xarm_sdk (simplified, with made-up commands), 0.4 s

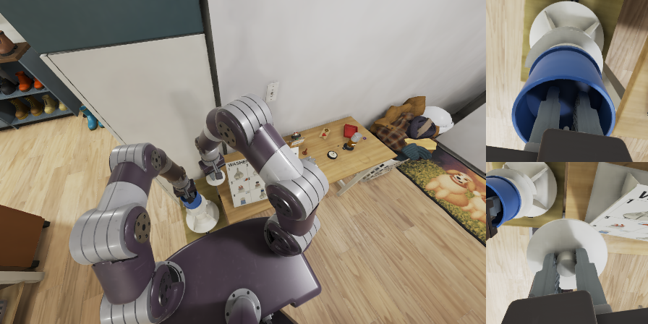R 401 -48 308, 1 1 -100, 25 -97 -1, 21. L 425 103 153, 1 0 -100, 0 -100 0, 18. Base. Camera 6 -27 949, 53 -21 -82, -37 -93 0
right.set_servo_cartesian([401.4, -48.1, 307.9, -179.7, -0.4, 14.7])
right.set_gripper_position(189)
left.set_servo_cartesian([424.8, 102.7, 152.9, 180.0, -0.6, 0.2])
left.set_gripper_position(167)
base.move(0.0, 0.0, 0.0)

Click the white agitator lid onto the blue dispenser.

right.set_servo_cartesian([403.0, -47.8, 308.0, -179.7, -0.3, 14.7])
right.set_gripper_position(135)
left.set_servo_cartesian([423.4, 106.8, 195.0, 179.9, -0.6, 0.2])
base.move(0.1, -0.1, 0.0)
